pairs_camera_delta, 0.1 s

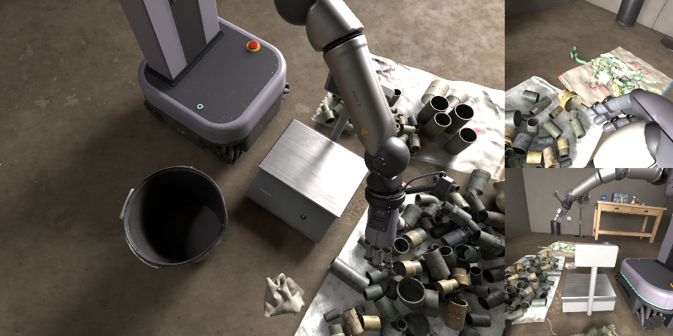R 276 151 637, 52 48 71, -47 85 -23, 78, tips 13 -6 104, 18 84 106, 3 85 105, -11 85 102. Camera 1136, -1 -38 -93

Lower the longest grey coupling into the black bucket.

position x=+1 y=+10 z=+24 grip=-1 thumb thumb_x=+0 thumb_y=+1 thumb_z=+0 index index_x=+0 index_y=+0 index_z=+0
